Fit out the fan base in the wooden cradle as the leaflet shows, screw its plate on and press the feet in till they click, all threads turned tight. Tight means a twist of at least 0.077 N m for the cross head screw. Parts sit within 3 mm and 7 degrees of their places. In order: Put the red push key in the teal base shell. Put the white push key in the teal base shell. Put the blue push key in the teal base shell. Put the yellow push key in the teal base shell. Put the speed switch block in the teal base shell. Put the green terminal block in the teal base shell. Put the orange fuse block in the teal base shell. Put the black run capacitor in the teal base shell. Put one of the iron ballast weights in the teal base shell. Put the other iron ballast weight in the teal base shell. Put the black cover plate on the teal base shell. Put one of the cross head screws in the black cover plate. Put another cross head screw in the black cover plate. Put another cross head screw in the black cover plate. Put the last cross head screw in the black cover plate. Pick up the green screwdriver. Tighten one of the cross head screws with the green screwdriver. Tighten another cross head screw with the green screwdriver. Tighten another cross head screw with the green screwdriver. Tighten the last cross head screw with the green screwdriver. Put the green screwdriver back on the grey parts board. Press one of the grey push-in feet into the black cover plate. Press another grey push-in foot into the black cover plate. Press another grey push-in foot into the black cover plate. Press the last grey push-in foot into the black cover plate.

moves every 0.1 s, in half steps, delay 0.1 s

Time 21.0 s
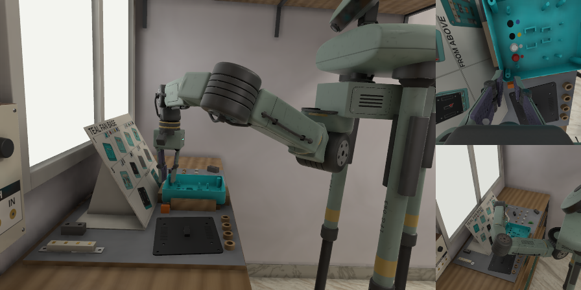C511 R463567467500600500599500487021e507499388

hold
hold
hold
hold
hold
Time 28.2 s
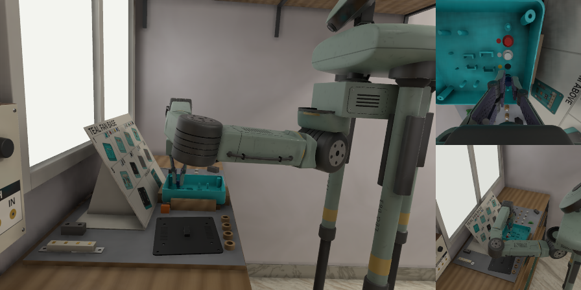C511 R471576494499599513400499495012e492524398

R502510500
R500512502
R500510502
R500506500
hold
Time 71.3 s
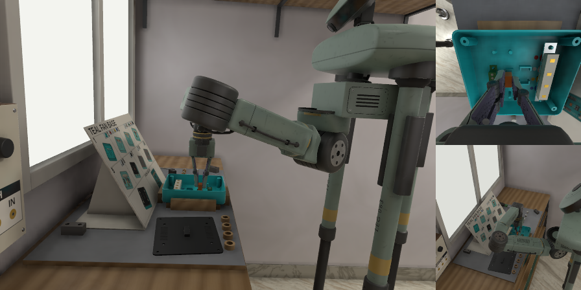C511 R490575487500600503400501495013e498505396

R497504497
R500506498
R500504500
R500504500
hold
hold
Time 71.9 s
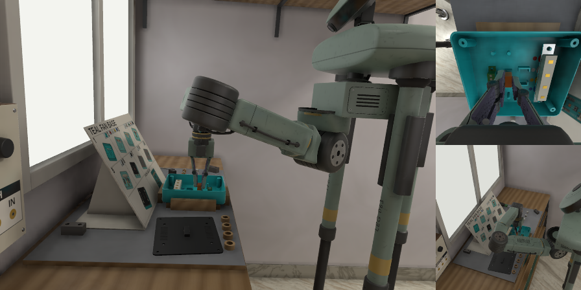C511 R490575487500600503400501495013e498505396

R500500500
R500498500
R502496500
R506498501
R504504501
R502506500
R500504500
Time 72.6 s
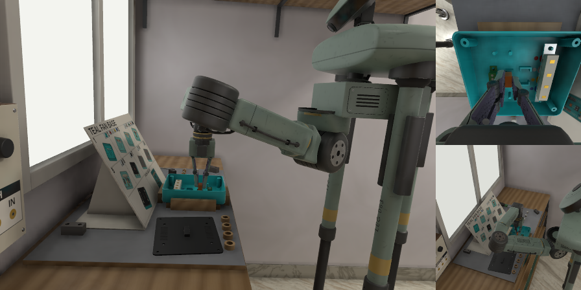C511 R491576487500600503400501495013e498506396

hold
hold
R500508500
R500514500500500500510
R500510500500500500506
R500504500
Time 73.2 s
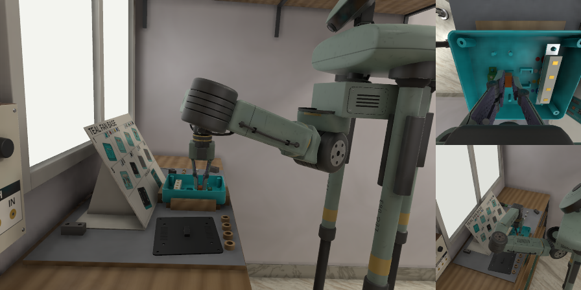C511 R491578487500600503400501495019e498506396

hold
hold
hold
R499464504500496500500
R496434509500494500515
R482438533500488500500e489482530
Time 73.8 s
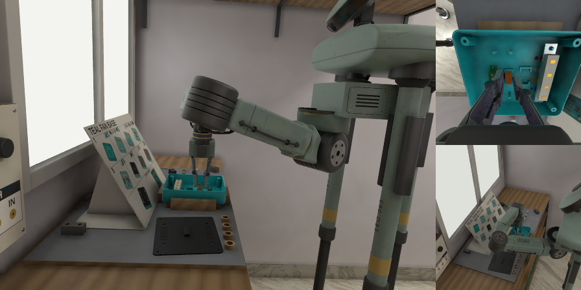C511 R490571488500600503400500493020e499503396

R468464560500484500500e462514559
R451486587498478500500e450518587
R444500602498472500500
R443504608498470500500
R440502611500470502500
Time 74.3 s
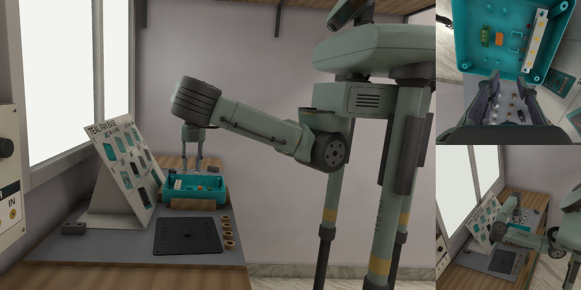C511 R478566511501600501404501471034e488505421

R440500610500470502500
R440498611500468502500
R440496610500470502500
R443498606502472502500
R453518588502476502500
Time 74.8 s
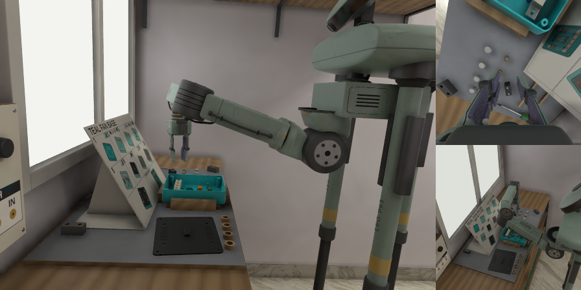C511 R462566540501600500416501446034e485507453

R465540562501480504500
R478552532501488504500
R491552512502494502500
R496534501
R498512500500498500500
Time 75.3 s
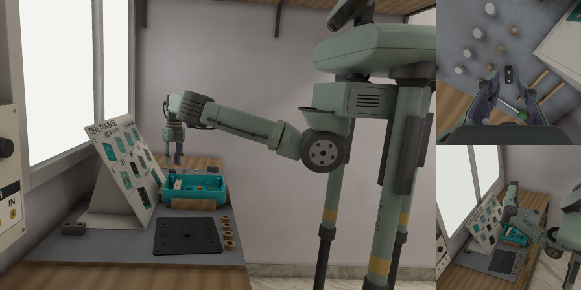C511 R457577549500600500422500438034e485513463

hold
hold
R500512498
R500526500502498500500
R500530500
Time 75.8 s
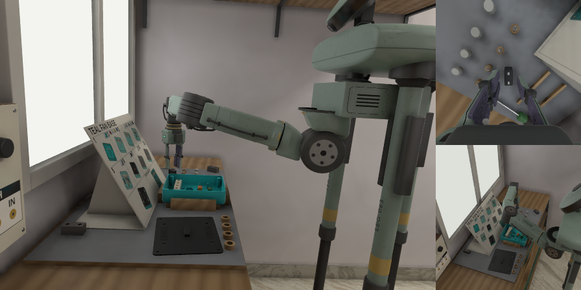C511 R457580549500600500423500437034e485515463

R500526500500498500500
R500514500
hold
hold
R500500500500500500475
hold
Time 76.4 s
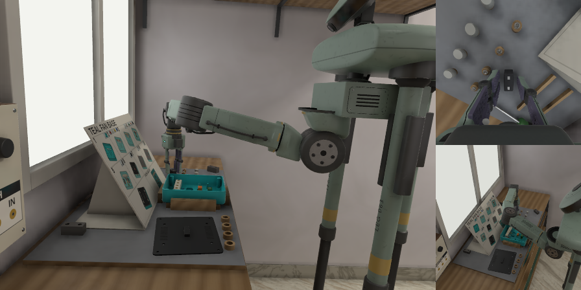C511 R457583549500600500423500436034e485516463

hold
hold
hold
hold
hold
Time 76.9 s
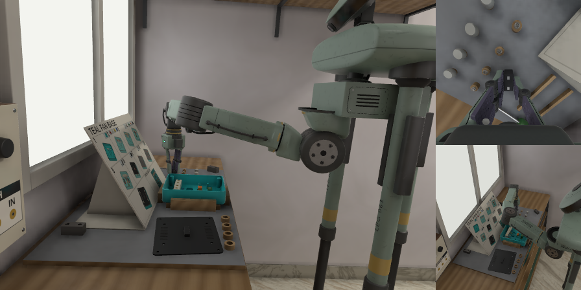C511 R457583549500600500423500436017e485516463

hold
hold
hold
R500466498500504500500
R504434493500508500500
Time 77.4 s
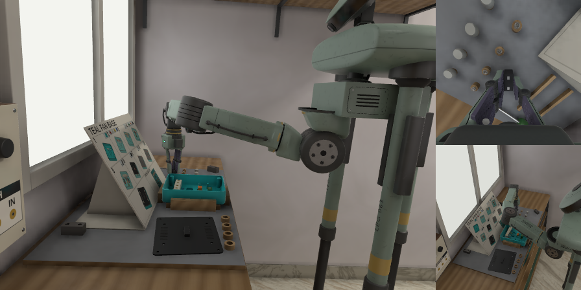C511 R457581549500600500422500437017e485515463

R511424472500514502500
R519442451500518500500
R529460425498522498500
R535478408498524498500
R539488398498526500500
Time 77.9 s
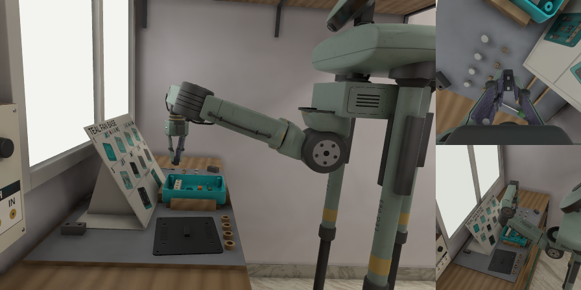C511 R463567534499600500413500451017e485506445

R540488394498526498500
R542488395498526498500
R540486394498528498500
R540484394498528498500
R540482396498526498500
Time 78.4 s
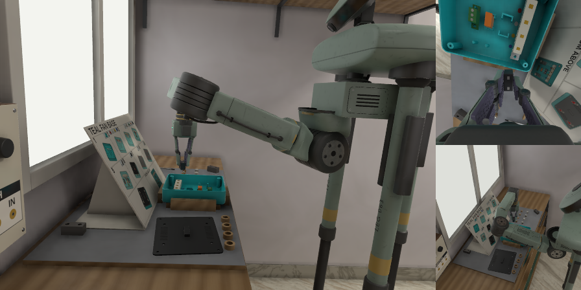C511 R474563505499600501403499475017e490502416

R537488408498524498500
R533502419498520500500
R523530442498518500500
R514554466498516498500
R505560485498510498500e495538487
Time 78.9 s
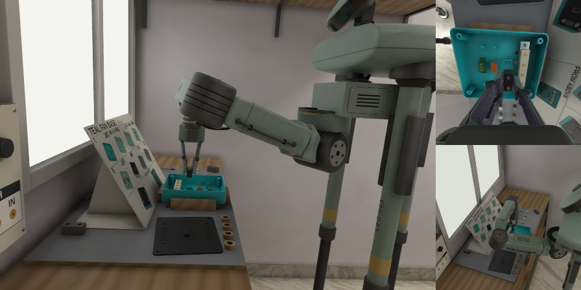C511 R482567487500600500400500493017e497506398

R501550494
R500528500
hold
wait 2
R500502500
R500506500
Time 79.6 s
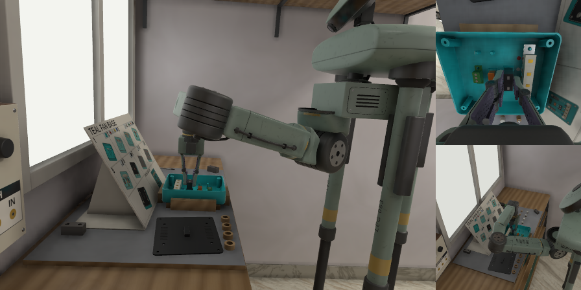C511 R482574487500600500400500494017e496510397

R500508500
R500508500
R500508500
R500508498
hold
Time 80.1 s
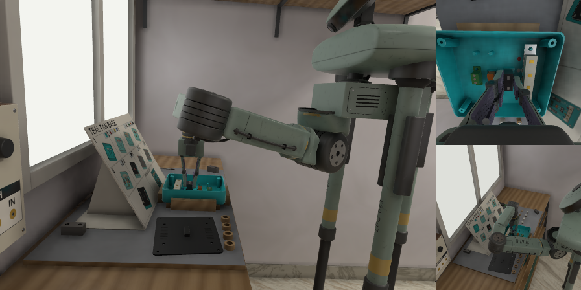C511 R482576487500600500400500494017e495511397

hold
hold
R500506500
R500514500500500500510
R500512500500500500509
hold
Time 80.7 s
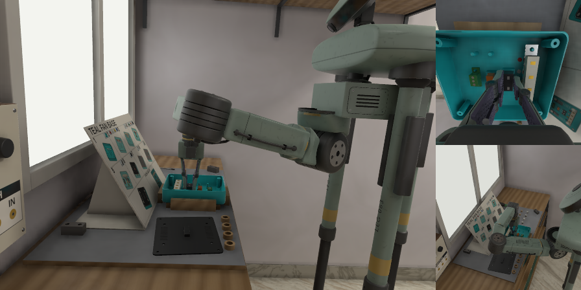C511 R482578486500600500400500494021e495512397

hold
hold
hold
R500466502500498500500
R503436507500496500514
R508434528500490500500
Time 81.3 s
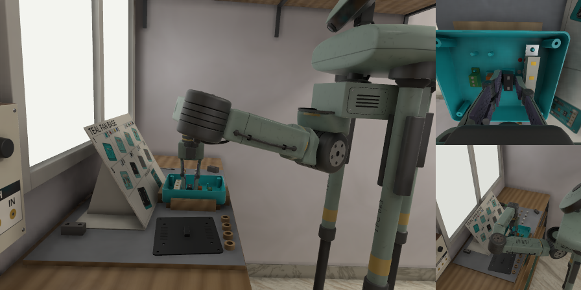C511 R482574487500600500400500493026e496508398

R512454556500482500500
R517478586500476500500
R521494605500472500500
R525502614500468500500e463498610
R524502618502466500500e464520615
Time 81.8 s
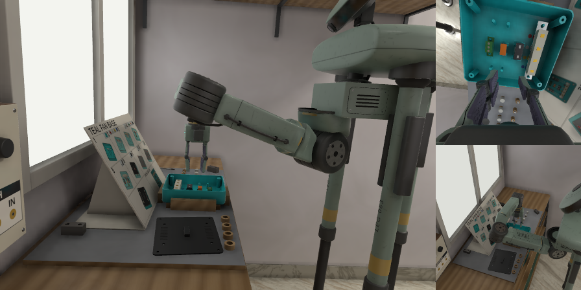C511 R486566507500600500403500474040e489502420

R524504618502466500500e474516615
R525502616502466500500e488502616
R527500617502466500500e499496615
R525498614502466500500
R523498614502466500500
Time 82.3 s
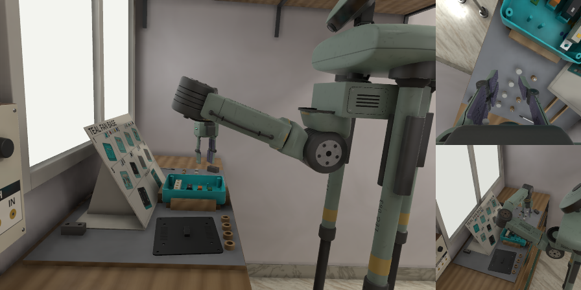C511 R493566538500600500417500445040e486504452

R524498612502466500500
R523498614502468500500
R521504607502470502500
R518528584502474502500
R513550560502480500500
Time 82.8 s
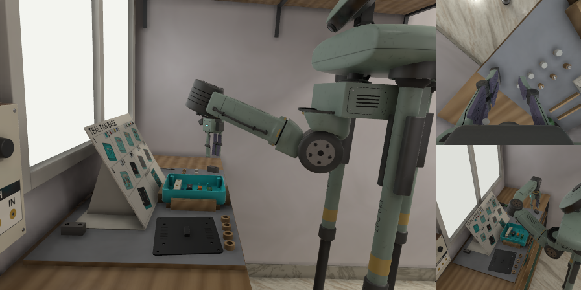C511 R499566568500600499437499423040e494506480

R503558531502486500500
R498550510502492500500
R498530500
hold
R500500500
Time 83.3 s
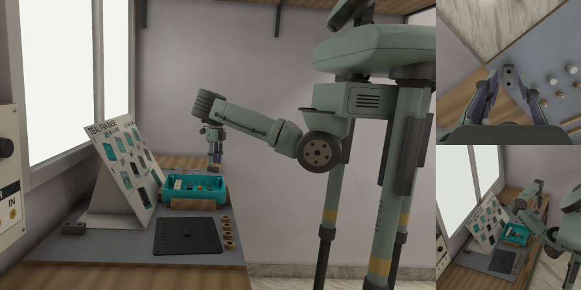C511 R500578574500600500444500417040e494511484

hold
R500502500
R498514500500502500500
R496524501
R498528502500502500500
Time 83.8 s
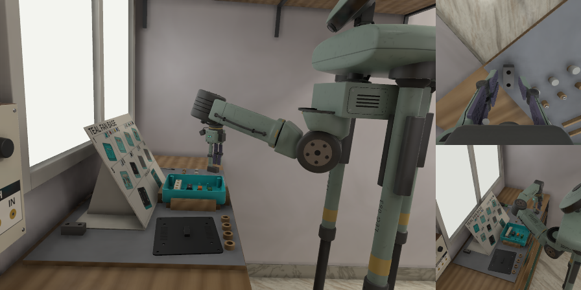C511 R500581574500600500443500418040e494512484

R500524500
hold
R500504500
hold
R500500500500500500474
hold
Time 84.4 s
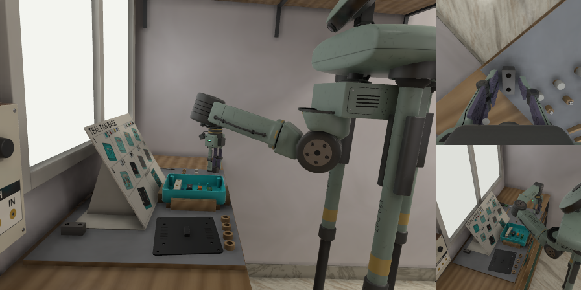C511 R500584574500600500443500418040e494514484

hold
hold
hold
hold
hold
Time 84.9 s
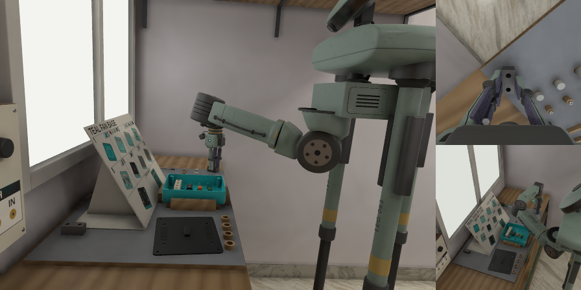C511 R500584574500600500443500418024e494514484

hold
hold
hold
R499476494500498500500
R498454483500494500500
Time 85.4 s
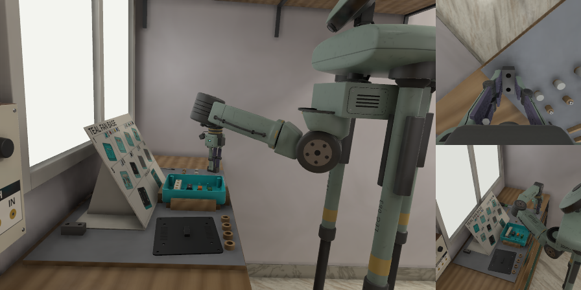C511 R500582573500600500443500418024e494513483

R496452454500486500500
R493466424500482500500
R490476401500476500500
R490482391500472500500
R490484389498472498500e480480391
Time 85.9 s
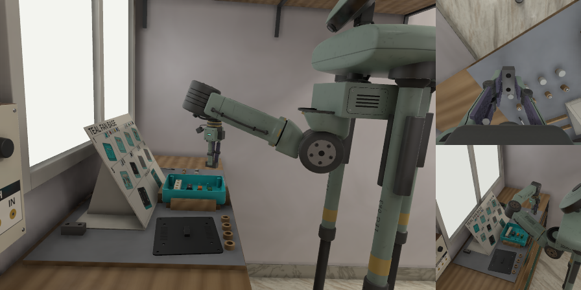C511 R498573553499600501460501409023e488504463

R488484389498472498500e479504393
R489484385498470500500e486506388
R489484387498470500500
R490480389498470498500e504504392
R490476391498472498500e506516391
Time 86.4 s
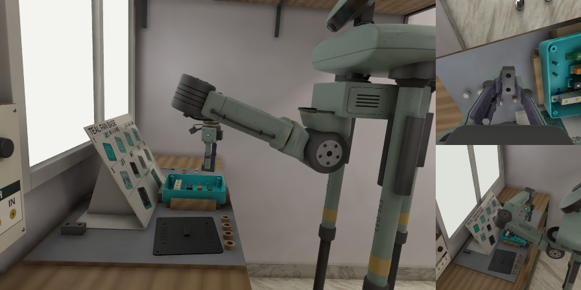C511 R495569523500600501486501401023e486503432

R489478395498474500500e517506397
R489482403498476500500e526496405
R492498426498482500500
R497516452498488498500
R499534477
